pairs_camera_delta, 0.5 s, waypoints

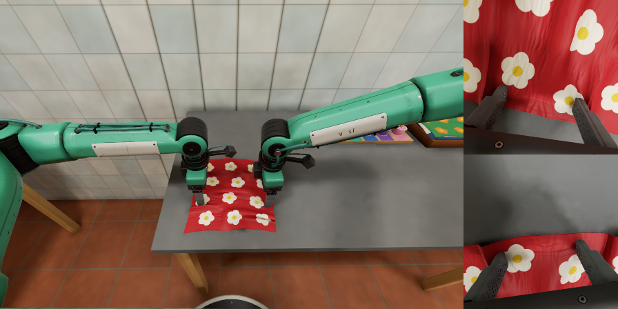R 104 108 596, 1 70 72, 3 72 -70, 86. L -93 104 600, -1 69 72, 4 72 -69, 83. Base. Head 0 46. Camera 517, 0 -70 -72

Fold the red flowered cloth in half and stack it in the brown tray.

R: position x=+0 y=+3 z=+2 grip=+10 | L: position x=+0 y=+2 z=+2 grip=+13 | base forward=+0 left=+0 turn_left=+0.0
